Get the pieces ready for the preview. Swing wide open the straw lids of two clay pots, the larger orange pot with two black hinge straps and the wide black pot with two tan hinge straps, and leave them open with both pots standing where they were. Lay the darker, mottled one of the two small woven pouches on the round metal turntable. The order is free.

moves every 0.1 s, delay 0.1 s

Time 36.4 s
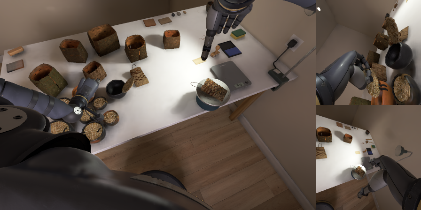C560 R533562333500600500540500592096t515488623i521606624m504606625r487607622l472604602e598524279 L420653364472572563454548425000t518466607i519446608m506456566r490459559l479460554e381561302

L512496497489490503500t500503500m500501505r500502503
L507498498i499494500m500500506r500502503l500500503
Li499498500m500500505r500501503
L499500500500500500500m500500503l500500502
Lt500499499m500500502r500500502
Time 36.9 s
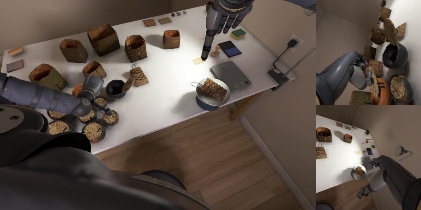C560 R533562333500600500540500592096t515488623i521606624m504606625r487607622l472604602e598524279 L423652363463578551461537415008t518470607i518437608m506456573r490460563l479460557e382561303

L500499501r500500502l500500501
L501497501
L503490502l500501501
L505481505
L503472509
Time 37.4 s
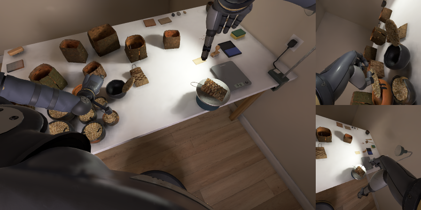C560 R533562333500600500540500592096t515488623i521606624m504606625r487607622l472604602e598524279 L424649364463578551461537415007t518469606i518437608m506456574r490460566l478460559e381560303

L501466513l501500501
L499465515
L498467516
L497472514
L497478511
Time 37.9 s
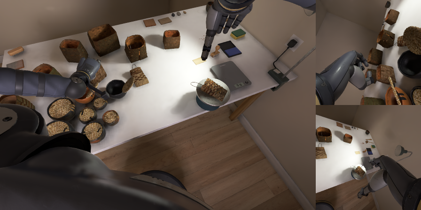C560 R533562333500600500540500592096t515488623i521606624m504606625r487607622l472604602e598524279 L424631372463578551461537415007t518469606i518437608m506456574r490460566l479461560e377553296

L498488506
L500496502
hold
hold
hold
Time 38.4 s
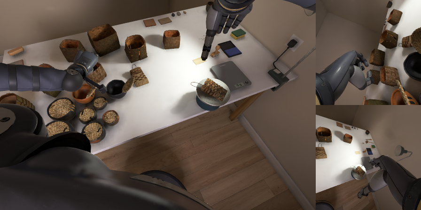C560 R533562333500600500540500592096t515488623i521606624m504606625r487607622l472604602e598524279 L423627374463578551461537415007t518469606i518437608m506456574r490460566l479461560e375551294

hold
hold
hold
hold
L500500500
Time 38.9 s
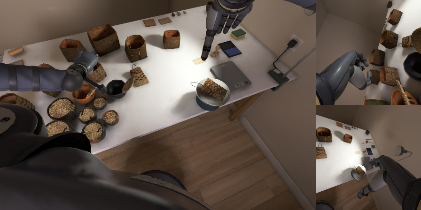C560 R533562333500600500540500592096t515488623i521606624m504606625r487607622l472604602e598524279 L423627374463578551461537415007t518469606i518437608m506456574r490460566l479461560e375551294

done
